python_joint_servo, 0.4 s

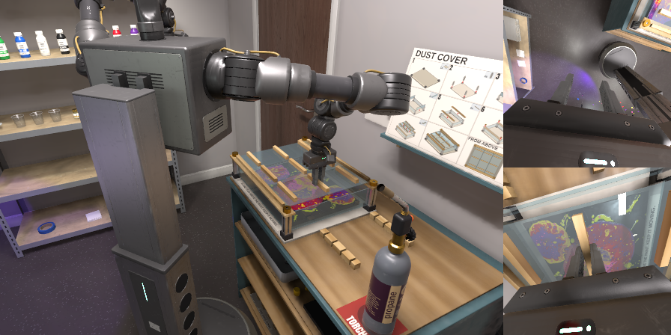R joints 74 63 -103 122 -70 -21 95, 358 -389 974, 0 0 -100, -77 63 0, 13. L joints 142 38 -130 119 -68 32 -54, 451 301 1304, 0 0 -100, -60 -80 0, 50. Torso joints 917. Base. Camera -638 -639 1588, 78 41 -48, 45 -89 -3
right.servo_j([1.292, 1.106, -1.803, 2.135, -1.213, -0.361, 1.662])
right.gripper.move(0.013)
left.servo_j([2.473, 0.661, -2.262, 2.072, -1.185, 0.560, -0.936])
left.gripper.move(0.050)
torso.move(0.917)
base.move(0.000, 0.000, 0.000)

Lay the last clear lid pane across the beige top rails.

right.servo_j([1.291, 1.107, -1.803, 2.132, -1.212, -0.361, 1.659])
right.gripper.move(0.026)
